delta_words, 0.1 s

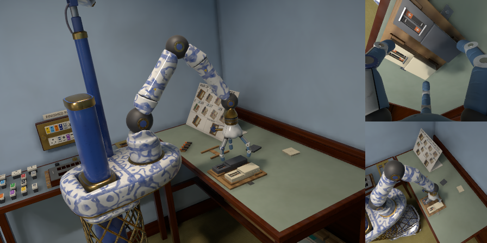R 155 660 1315, 1 100 0, 83 -1 56, 119, tips 0 -68 147, 59 34 147, -57 33 147. Base. Camera 760, -4 34 94, 99 13 0

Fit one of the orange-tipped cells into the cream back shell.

R left 41 down 3 away 49 ccw 6 close 16t500505499i491495499m510494500
